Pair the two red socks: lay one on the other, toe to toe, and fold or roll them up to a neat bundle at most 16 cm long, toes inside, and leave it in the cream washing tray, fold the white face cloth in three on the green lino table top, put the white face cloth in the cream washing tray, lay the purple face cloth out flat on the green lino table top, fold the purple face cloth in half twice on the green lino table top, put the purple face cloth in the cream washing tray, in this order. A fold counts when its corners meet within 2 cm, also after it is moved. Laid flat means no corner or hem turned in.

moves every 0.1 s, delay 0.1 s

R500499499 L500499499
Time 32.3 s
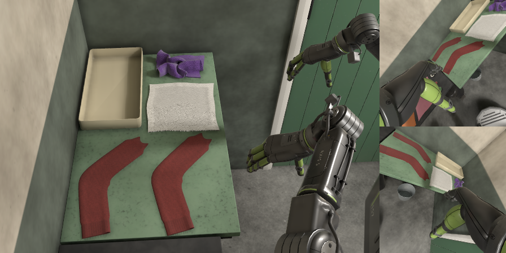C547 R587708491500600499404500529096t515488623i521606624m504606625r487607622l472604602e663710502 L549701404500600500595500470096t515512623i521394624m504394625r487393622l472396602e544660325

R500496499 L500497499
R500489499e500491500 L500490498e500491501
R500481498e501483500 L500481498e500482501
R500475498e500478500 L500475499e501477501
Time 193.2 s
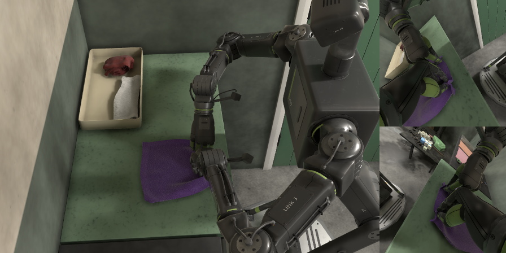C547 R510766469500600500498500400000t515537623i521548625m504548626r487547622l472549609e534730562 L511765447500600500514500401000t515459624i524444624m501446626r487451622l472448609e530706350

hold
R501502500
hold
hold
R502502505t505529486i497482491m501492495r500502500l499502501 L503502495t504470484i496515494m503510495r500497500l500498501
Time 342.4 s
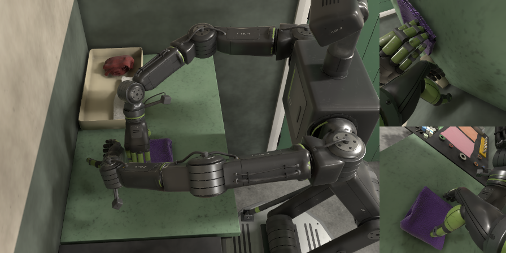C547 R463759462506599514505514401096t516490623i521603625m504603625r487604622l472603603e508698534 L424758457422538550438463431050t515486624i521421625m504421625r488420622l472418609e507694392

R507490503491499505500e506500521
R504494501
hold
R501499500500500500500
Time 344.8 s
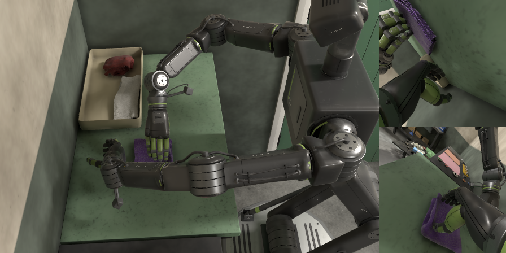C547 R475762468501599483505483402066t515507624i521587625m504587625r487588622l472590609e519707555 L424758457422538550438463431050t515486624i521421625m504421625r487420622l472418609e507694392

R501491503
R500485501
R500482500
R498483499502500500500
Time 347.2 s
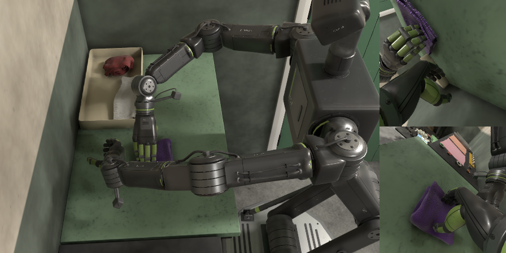C547 R464766469499600498505498400065t515506624i521586625m504587625r488587622l472590609e513706545 L424758457422538550438463431050t515486624i521421625m504421625r487420622l472418609e507694393

hold
R501506501t500505500i500496500m500495501r500495500l500494501
R501506500i500495500
Rm500495500r500495501l500494500
R502506501t500506500i500495500m500495500r500495500l500496500
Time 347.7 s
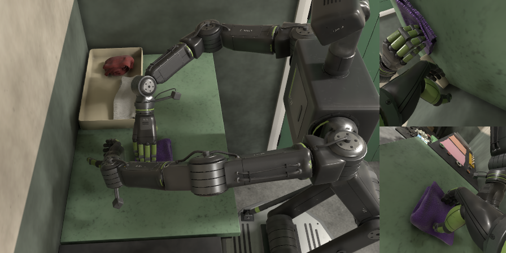C547 R464766468500600497506497400063t515507624i521585625m504585625r488585621l472585610e513706544 L424758457422538550438463431050t515486624i521421625m504421625r487420622l472418609e507694393

Ri500495500m500495500r500495500l500497500
R501506502500500500500i500495500r500495500l500496500
Rt500501500i500495500m500495500r500495500l500496500
R502506502i500495500m500495500r500495500l500496500
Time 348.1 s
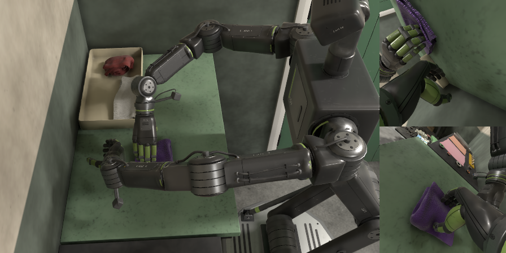C547 R464766468499600497506497400059t515508624i521582625m504582625r488580621l473581609e513706545 L424758457422538550438463431050t515486624i521421625m504421625r487420622l472418609e507694393

Ri500495500m500495500r500495500l500496500
R501506502t500503500i500499500m500500501r500497500l500499500
Rt501518499i500493499m500497499
R502506502t502534495i499485498m500493499e499499499
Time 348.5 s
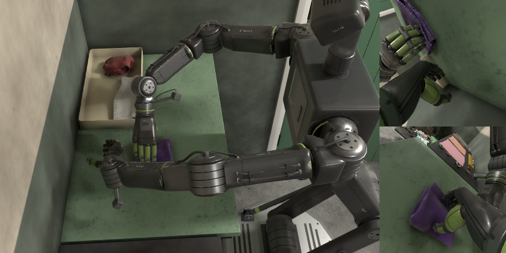C547 R464766467499600496506497400058t515506624i521580625m504579625r488576622l473576609e513706544 L424758457422538550438463431050t515486624i521421625m504421625r487420622l472418609e507694393

Rt503544490i499478496m500489498r500498500
R502505502500500499500t503537489i499478496m500487498r500494500l500496500
Rt503524491i500479495m500486498r500491500l500492500
R501505503t502519492i500479494m500486497r500491500l500490500
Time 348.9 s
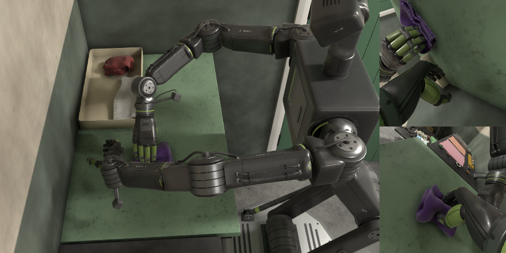C547 R464766467499600496506496400018t517538620i520571624m504573624r488574622l473576609e513706545 L424758457422538550438463431050t515486624i521421625m504421625r487420622l472418609e507694393

R502505502t502520491i500478494m500486497r500492500l500492500
Rt502521490i500478494m501487497r500493500l500494500
Rt502523489i500478493m501487497r500494499l500496500
Rt502524489i499477493m501487497r500494499l500496500
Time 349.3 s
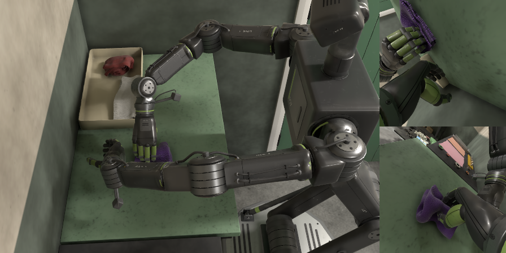C547 R464766467499600495506495400014t517538621i521568625m504567624r488566622l473565609e513706544 L424758457422538550438463431050t515486624i521421625m504421625r487420622l472418609e507694393

R502506502t502525488m500487496r500494499
Rt502526488i499477492m500487496r500494499l500497500
Ri500476492m501487496r500494499
Rt503527487m501487496r500494499l500498500
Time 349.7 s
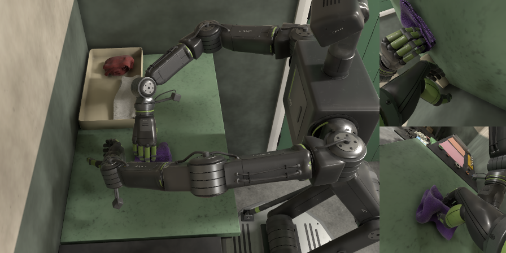C547 R464766466499600495506495400013t517537621i520566625m503565625r487563623l473561610e513706544 L424758457422538550438463431050t515486624i521421625m504421625r487420622l472418609e507694393

R502505502t503528487m501486496r501493497l500498500
Rt502529486i499476491m500486495r501492497
R503505503i498476491l500498500
R503504503t502530486i498476491m500486495r500495498
Rr500495498
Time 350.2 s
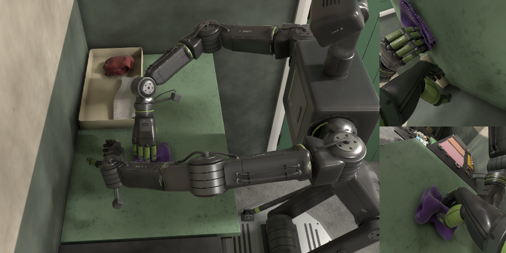C547 R464766466499600495506495400013t517536622i522565626m504563625r488559622l473558610e513706544 L424758457422538550438463431050t515486624i521421625m504421625r487420622l472418609e507694393

R501504503t503531485i500475491l500499500
R501502503m501486495
R502498504l500499500
R502492505502501500500t502532484i498475490l500499500
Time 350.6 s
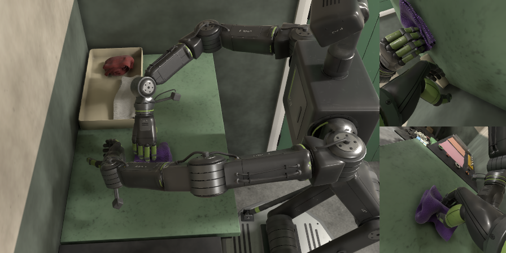C547 R464765466500600495506495400012t518536622i523564626m503562626r487559621l473557610e513705544 L424758457422538550438463431050t515486624i521421625m504421625r487420622l472418609e507694393

R501486505503500500500t502533484i497475490m501486494l500498500
R501482505503500500500m501486494
R501481503i496475490
R501485502501500500500
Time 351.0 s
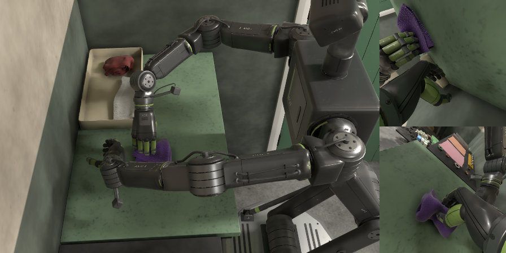C547 R464759469500600499505499400011t518535623i522563626m503561626r487557621l473555610e513701546 L424758457422538550438463431050t515486624i521421625m504421625r487420622l472418609e507694392

R501490501501500500500t502534483m502486494
R501495500t501535483l499499500
hold
Rm500486494
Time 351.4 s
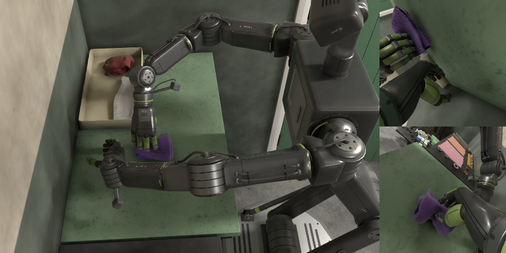C547 R464756469500600500505500400011t521535623i528561626m505560626r487556620l472554610e513700546 L424758457422538550438463431050t515486624i521421625m504421625r487420622l472418609e507694392

hold
Rl500499500
R502498500t499536482m500485493
R501497501500501500500 L502498498500499499500
R499496503500504500500 L503497496500497498500
R498493505500508500500i491476490m502486494e503493507 L504494492500495495500
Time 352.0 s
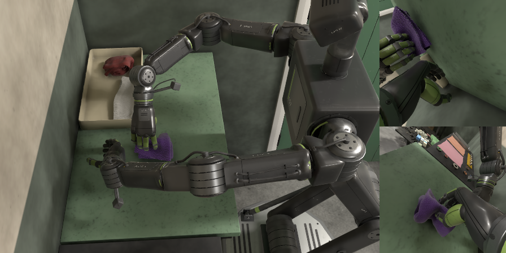C547 R464756469500600500504500400011t521534623i528561626m503559626r487556620l472553610e513699546 L424758457422539549438463430050t515486624i521421625m504421625r487420622l472418609e507694392

R496490509500513500500e504489510 L506491488499492492500e502490489
R495487511500516500500 L508489485499489490500e503485486
R494485511499517501500m501485493l500499500 L507488483499488490500e504482488
R494486512499518501500t500538482 L507490482499488489500e504484490
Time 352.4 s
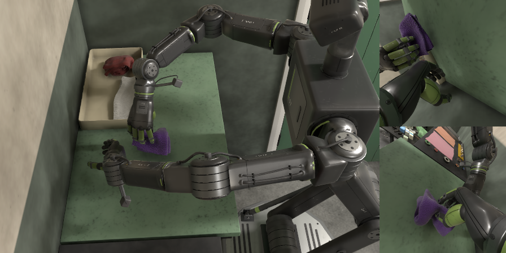C547 R462752473500600500484500401011t521534624i531559626m504560627r487556620l472553610e514695550 L426755451421549538444470423050t515486624i521421625m504421625r487420622l472418609e508688387

R494486513500518500500 L507489483499489489500e503485493
R493485512500518500500t501538481 L507488483499489489500e504482495
R493486512500518500500m500484493 L507489483499488489500e504483496
R493485512500518500500 L507488483499488489500e503485497
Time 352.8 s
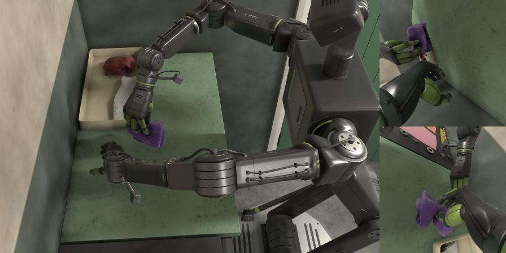C547 R458746479500600500457500410011t518534624i531559626m504560627r487556620l472552610e517689556 L429751443426562524454477414050t515486624i521421625m504421625r487420622l472418609e510679382

R493486513500518500500i489478491l500499500 L507489483499488488500e504487497
R493488513499518501500t504539481 L509489484500488488500e504487497
R491491514499517502500i489478491 L513491486501489488500e505488495
R489494515499516502500m503483492 L518493488502489487500e506488493
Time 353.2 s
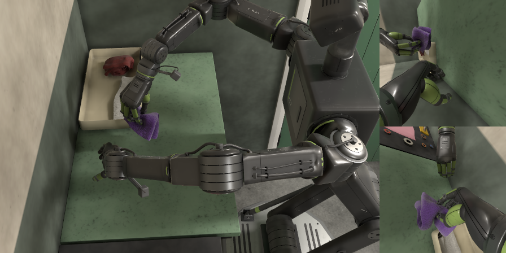C547 R455741485499600500435499424010t515534624i530558626m502560627r487556620l472552610e520683559 L432747436435575511466484407050t515486624i521421625m504421625r487420622l472418609e513672380

R486497516499515502500t506539480i492475489m503482492l500499500 L521494490503489486500e507491490
R485499516499515502500t508539480i498473488 L523495491504489486500e507493488
R485500516499515502500 L524496490504488486500e508493487
R485499516499515503500 L524496490504488486500e508493488
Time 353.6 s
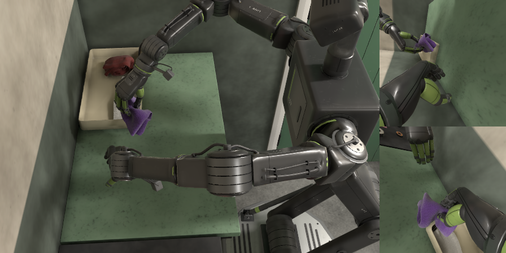C547 R448740492496600499419496441011t514534624i522560627m504560628r487557621l472551610e522681561 L442746431450587505479494402050t515486624i521421625m504421625r487420622l472418609e516667375

R485500516499515503500 L524496490504489486500e508496487
R486499516499514503500 L524496490504489486500e508497487
R485499516499515503500t507540480r501497499 L524495491504489486500e509498486
R485499516499515503500 L524496490504489486500e509499486
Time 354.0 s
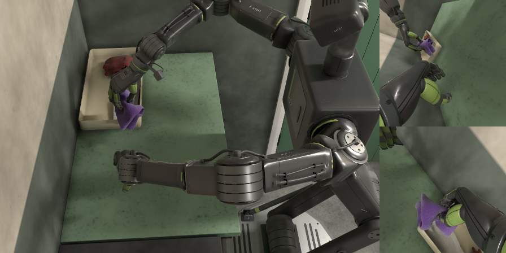C547 R441741499492600498408492461011t512534624i524559627m504561628r487557621l472551610e522680561 L453745427469595503496502400050t515486624i521421625m504421625r487420622l472418609e520664369

R485500516499515503500 L523496490504489486500e509499486
R486500516499514503500m501481491 L523497490504489486500e509502485
R486500515499514503500l500499500 L522497491504489487500e510502485
R489500512499512502500 L519497492503491489500e509501488
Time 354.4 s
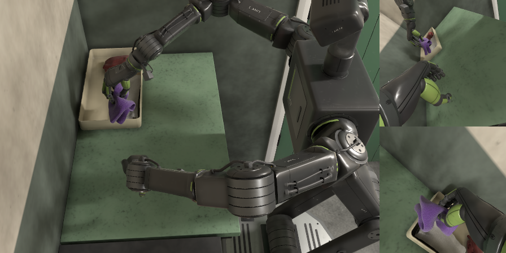C547 R434741506488599498402488482011t511534624i524559627m505561628r488558621l472551610e521680560 L463744423489599506514507401050t515486624i521421625m504421625r487420622l472418609e525663362

R492499509500508501500i495475489 L514497494502494493500e506502491
R496499505500504501500 L508498497502497496500
R499499502500502501500 L503499499501499498500
hold
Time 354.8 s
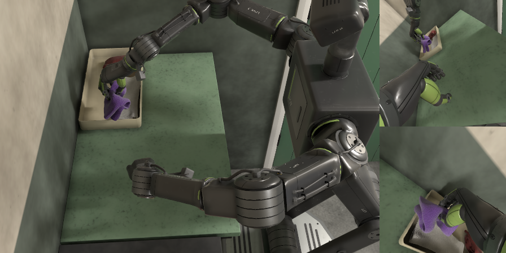C547 R430741509486599499401486492011t509534624i523558627m505561628r488558621l472550610e520681559 L468743420498600509522509403050t515486624i521421625m504421625r487420622l472418609e528664357

L501499501
hold
hold
hold
R502497499
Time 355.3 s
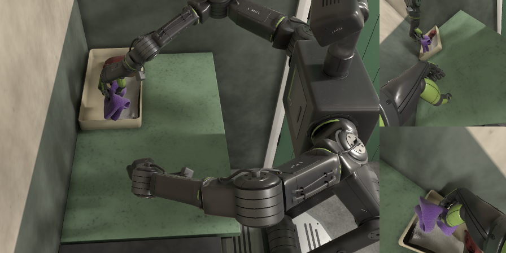C547 R430741509486599499401486493011t509534624i523558627m505561628r488558621l472550610e520681559 L468743421499600509522509403050t515486624i521421625m504421625r487420622l472418609e528664357

hold
hold
hold
B502497499
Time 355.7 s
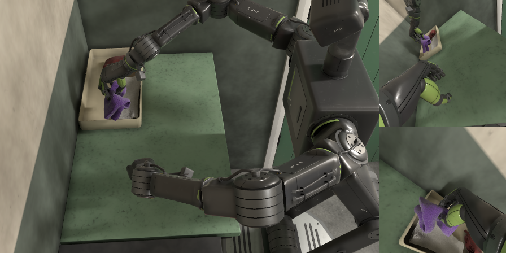C547 R430741509486599499401486493011t509534624i523558627m505561628r488558621l472550610e520681559 L468743421499600509522509403050t515486624i521421625m504421625r487420622l472418609e528664357

B508487497
B515474495
B520466494
B520467493
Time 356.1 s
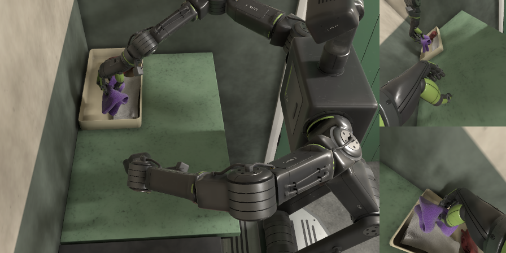C547 R427740517486599500401486494011t509534624i523558627m505561628r488558621l472550610e518681565 L464743428498600509521509403050t515486624i521421625m504421625r487420622l472418609e524664363

B515476494
hold
hold
hold
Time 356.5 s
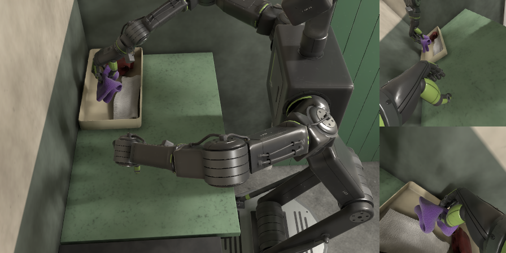C547 R422741530487599499401486495011t509534624i522558627m505561628r488559621l472550610e513681577 L457743440499600508520508402050t515486624i521421625m504421625r487420622l472418609e517664374

hold
hold
hold
hold
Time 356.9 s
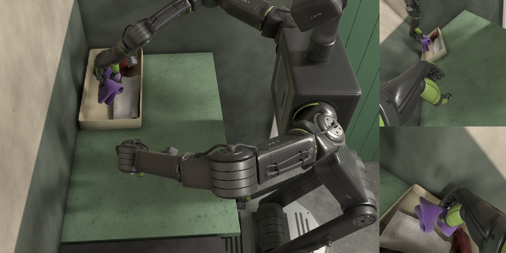C547 R422741528486599500401486495011t509534624i522558627m505561628r488559621l472550610e513681576 L458743438499600509520509402050t515486624i521421625m504421625r487420622l472418609e517664374

hold
hold
hold
hold
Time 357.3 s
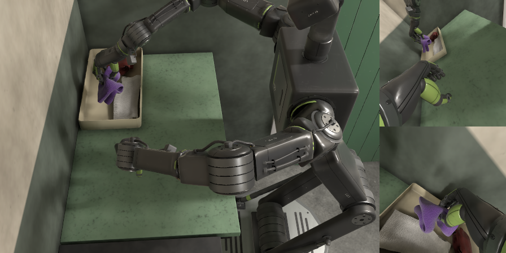C547 R422741528486599500401486495011t509534624i522558627m505561628r488559621l472550610e513681576 L458743439499600509520509402050t515486624i521421625m504421625r487420622l472418609e517664374

hold
hold
hold
R498503501503501501500
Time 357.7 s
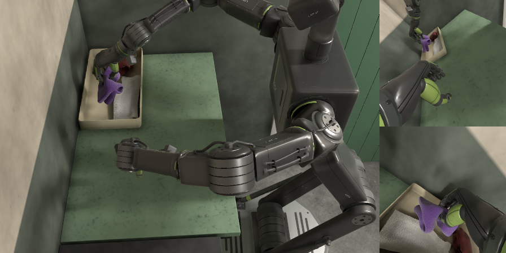C547 R422741528486599500401486495011t509534624i522558627m505561628r488559621l472550610e513681576 L458743439499600509520509402050t515486624i521421625m504421625r487420622l472418609e517664374

R493507503507502503500
R488512505511502504500
R484515506513503505500
R487517505512502505500
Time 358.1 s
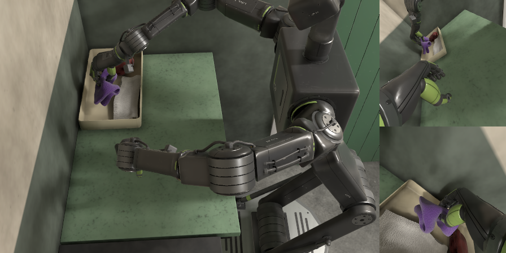C547 R418745530483598512402483496011t509534624i522558627m505561628r488559621l472550610e511682573 L458743439499600509520509402050t515486624i521421625m504421625r487420622l472418609e517664374

R491517503509502504500
R498516503505501501500
R504514501501500498500
R508511502498500496500
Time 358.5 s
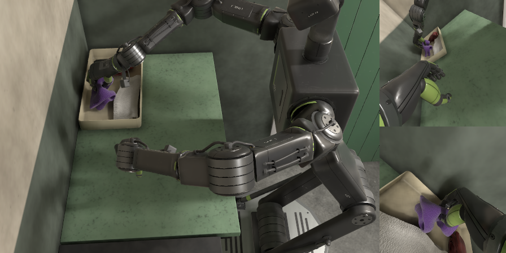C547 R414753532480595523402481495011t509534624i522558627m505561628r488559622l472550610e507687567 L458743439499600509520509402050t515486624i521421625m504421625r487420622l472418609e517664374

R510509501496500494500i497475489e501500501
R509508502495500493500t511541480
R507509502493499493500
R505511502491499494500
